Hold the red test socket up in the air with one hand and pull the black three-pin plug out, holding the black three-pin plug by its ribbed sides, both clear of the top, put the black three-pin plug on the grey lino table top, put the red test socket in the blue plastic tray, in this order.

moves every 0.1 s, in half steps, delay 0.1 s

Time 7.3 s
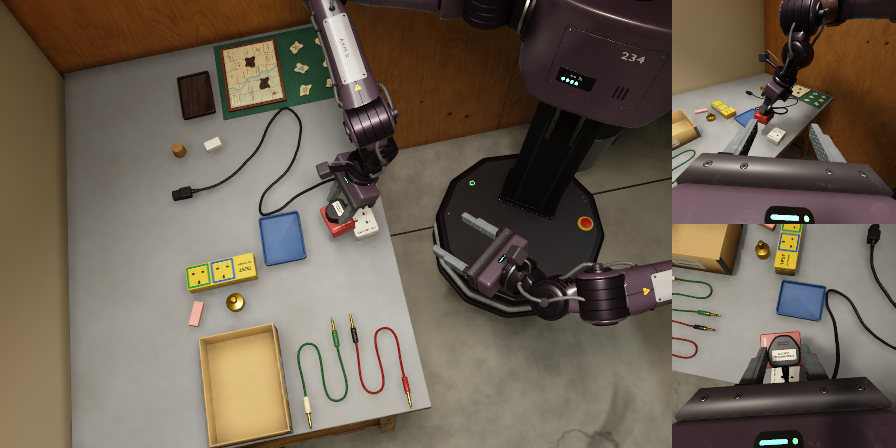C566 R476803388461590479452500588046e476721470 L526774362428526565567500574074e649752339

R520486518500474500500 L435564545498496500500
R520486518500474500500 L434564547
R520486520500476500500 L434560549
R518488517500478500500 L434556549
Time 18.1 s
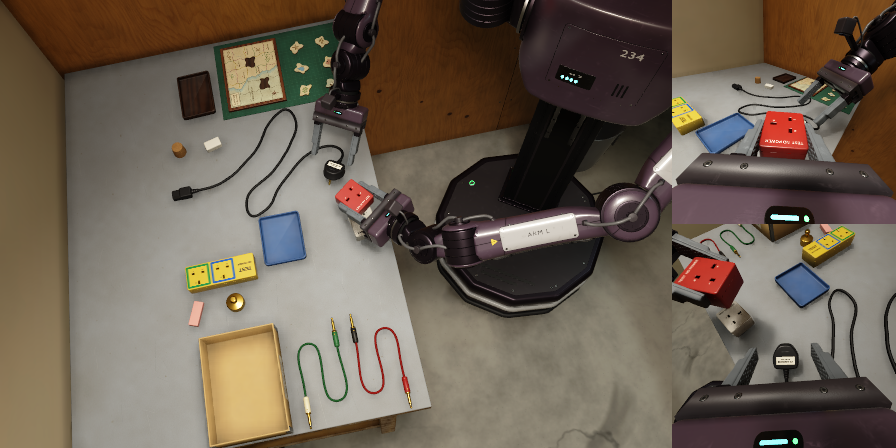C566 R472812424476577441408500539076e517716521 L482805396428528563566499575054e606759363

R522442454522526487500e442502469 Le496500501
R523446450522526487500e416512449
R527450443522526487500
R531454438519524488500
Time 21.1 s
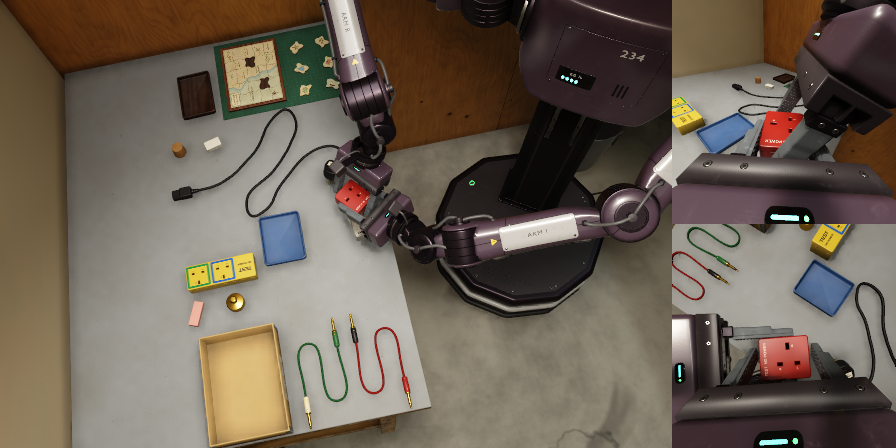C566 R483806393475593471424500565076e479721481 L482805396428528563566499576054e606759363

hold
R504498501500500500460
R504498501500500500490
R504498501500500500490
R504498501500500500490
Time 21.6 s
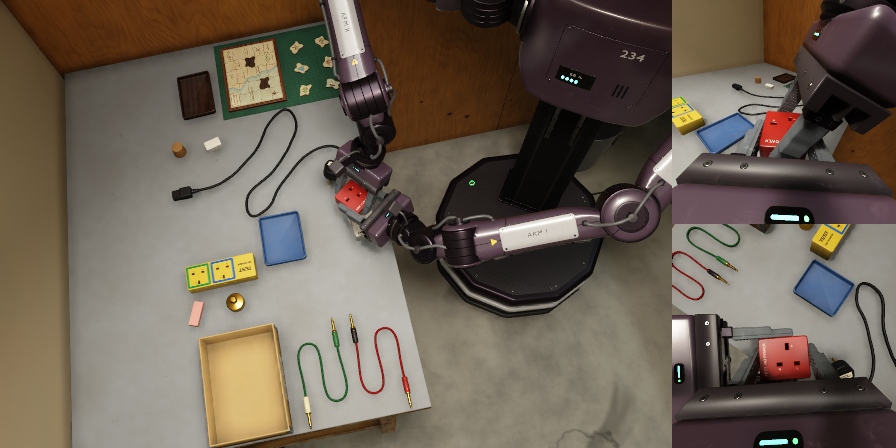C566 R483806393475593472424500565064e479721481 L482805396428528563566499575054e606759363

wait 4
L504498501500500502531
hold
hold
L503498503500500500500
R502496500
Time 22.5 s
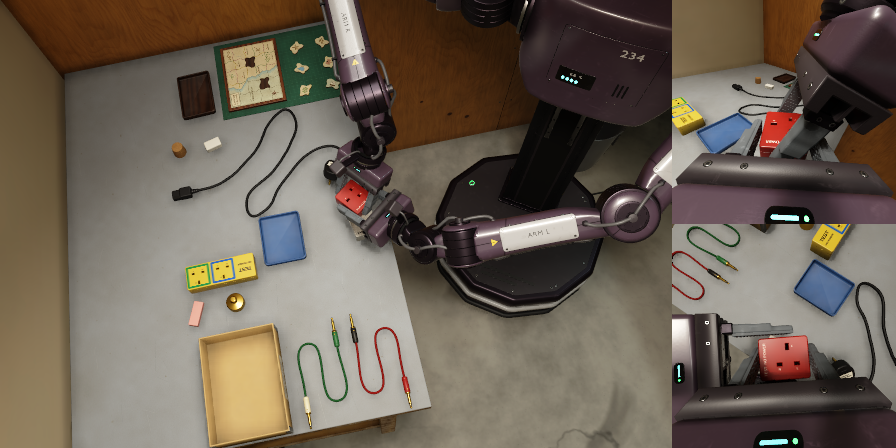C566 R484807393475593472424500565064e479721481 L482805396428528563566500575076e606759363

hold
hold
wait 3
L512492493
L531482477
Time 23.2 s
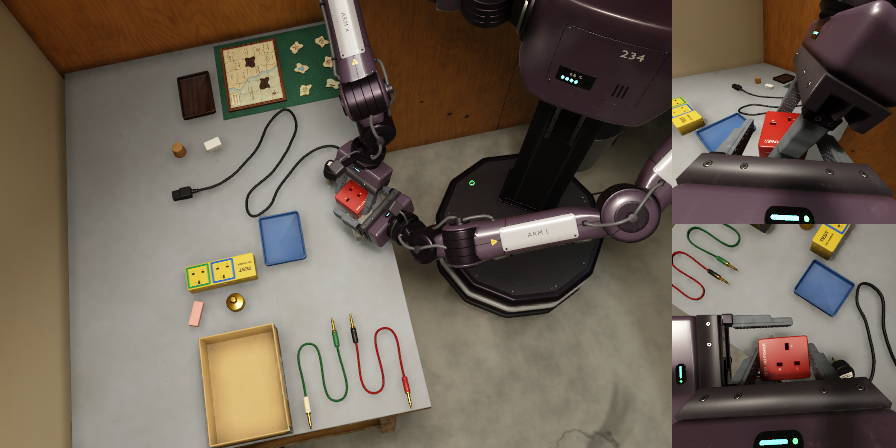C566 R483806393475593472424500565064e479721481 L482805396428528563566500575085e607759362

R493498504500502502500 L547474461
R473500510500508502500 L560468451e556504459
R450504508500516500500 L565464449
R436510500500524500500 L564464450
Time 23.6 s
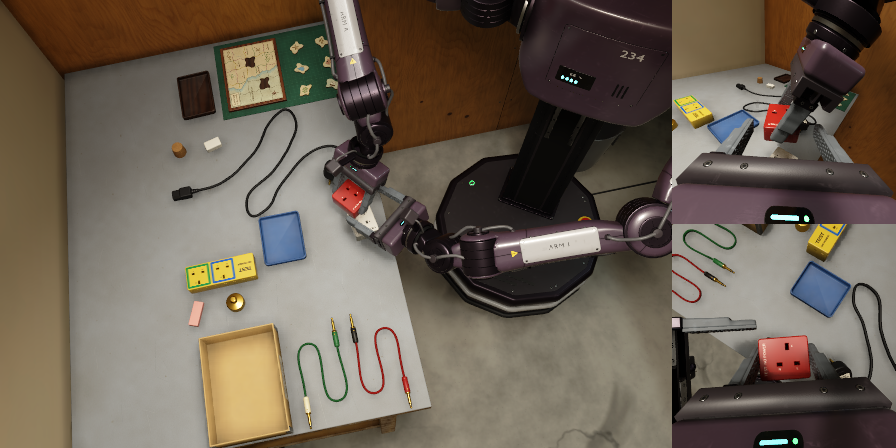C566 R479807394474592473427499569064e480721482 L493799387427528563565500576085e620760352

R431512488500530500500 L558468453
R428512482500536502500 L550474457
R429512480500536502500 L541478467
R431514480500536502500 L533482477
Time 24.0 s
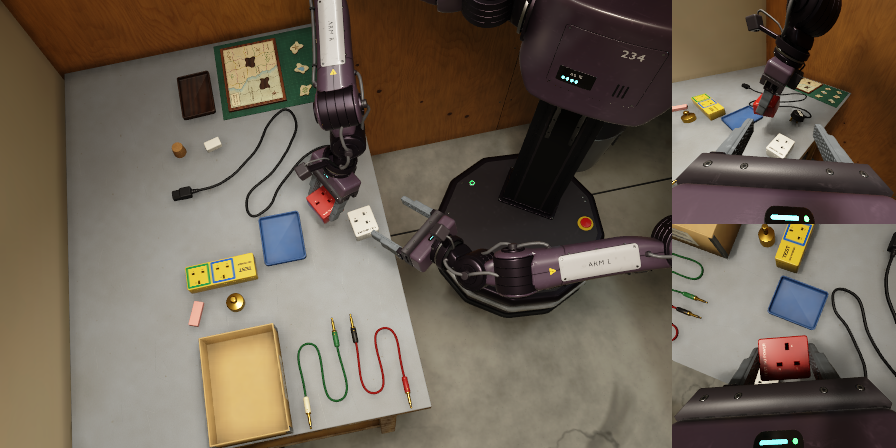C566 R463810391468592479446500584064e477723474 L504793376427528563565500576085e631758346

R433514481500536500500 L520488487
R431514480500536500500 L509494496
R437520482500534502500
R446530484500528502500e495510441
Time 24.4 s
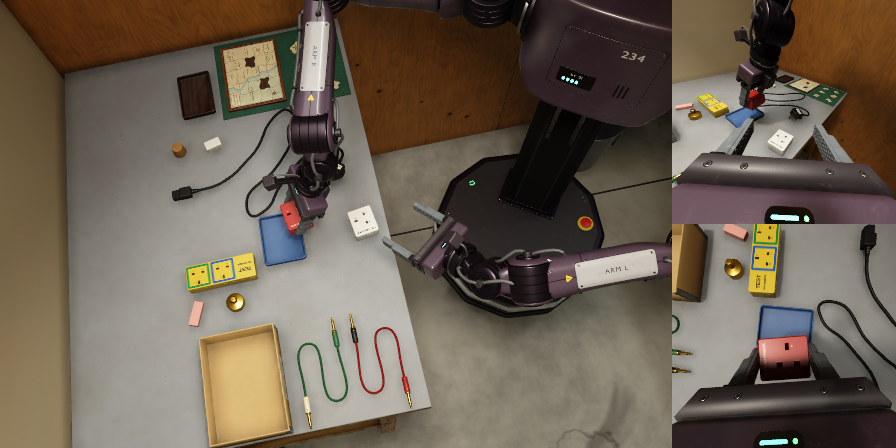C566 R447814386464593489470500596064e475726463 L507791374428528563566500575085e633757345

R464534489500520502500 L504498501
R481532495498510501500
R496524501500504502500
hold
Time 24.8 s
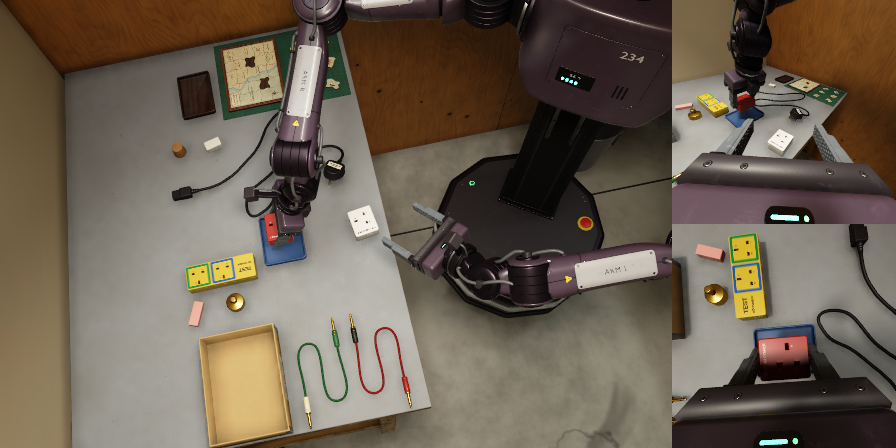C566 R440822384462592494483500599064e475727456 L507792374428528563566499575085e633757345

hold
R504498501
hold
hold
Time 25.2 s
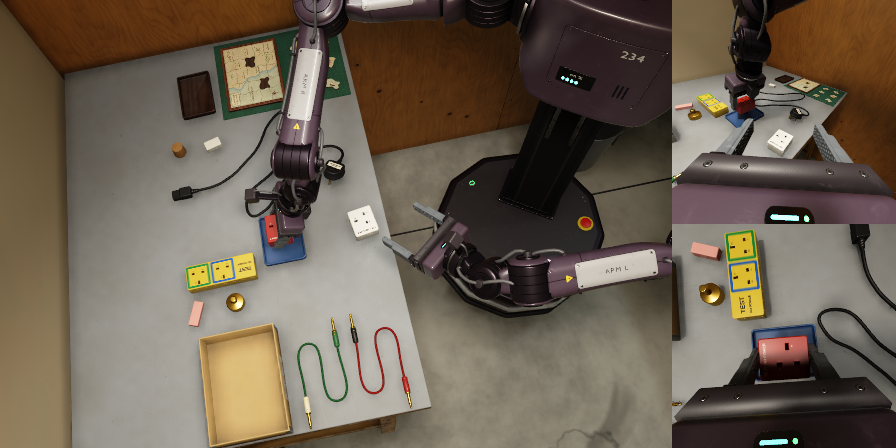C566 R440823384462592494483500599064e475728456 L507792374428528563566500575085e633757345

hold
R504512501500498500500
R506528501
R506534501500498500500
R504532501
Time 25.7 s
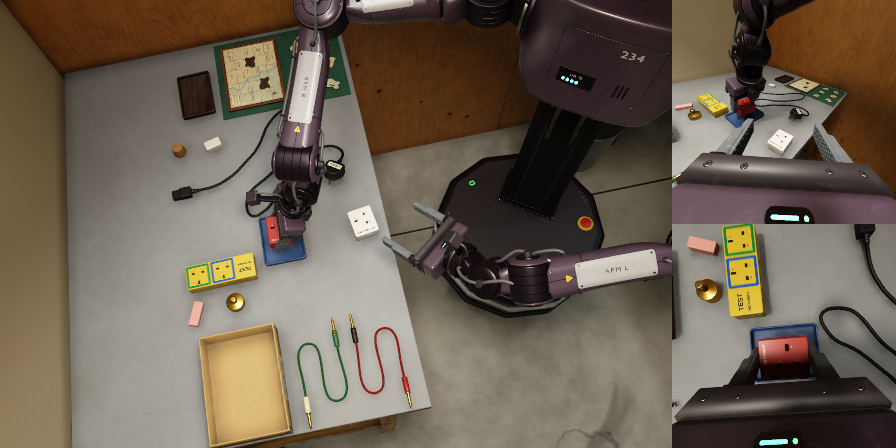C566 R440827384462592494482499598064e475729455 L507791374428528563566500575085e633757345

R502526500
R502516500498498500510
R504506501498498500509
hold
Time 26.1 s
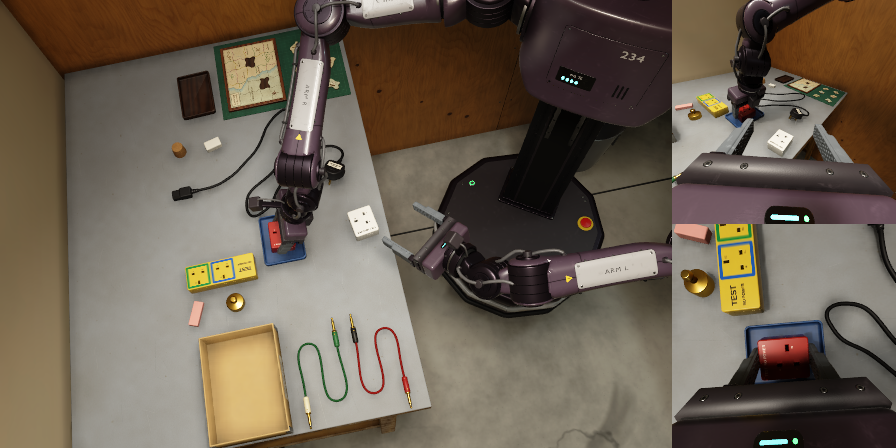C566 R440832384462592492481500598064e475730454 L508791374428528563566500575085e633757345

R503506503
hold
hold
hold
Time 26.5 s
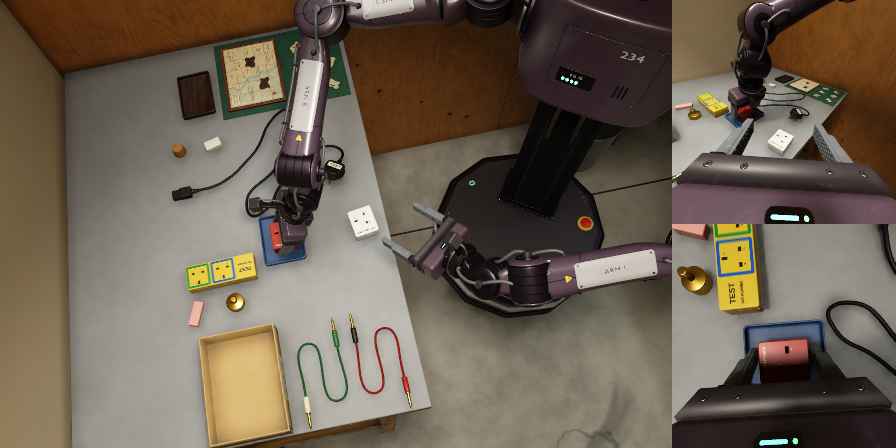C566 R440833384463592493481500598073e475731454 L507792374428528563566499575085e633757345

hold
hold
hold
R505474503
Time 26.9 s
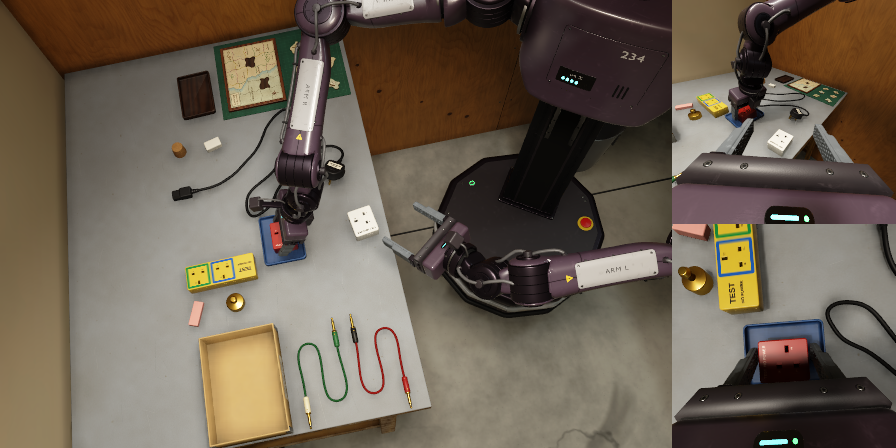C566 R440833384462592492481500598073e475731454 L508791374428528563566500575085e633757345

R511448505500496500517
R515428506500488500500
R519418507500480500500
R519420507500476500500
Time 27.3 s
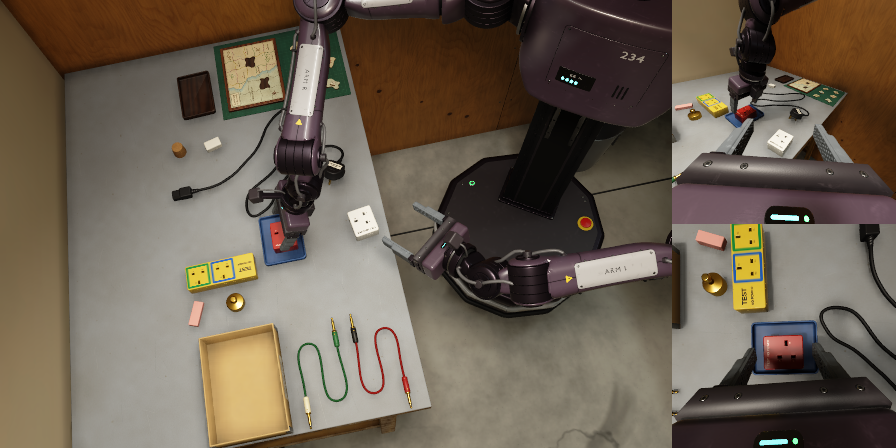C566 R443819385463592489472500596090e475726462 L508791374428528563566500575085e633757345

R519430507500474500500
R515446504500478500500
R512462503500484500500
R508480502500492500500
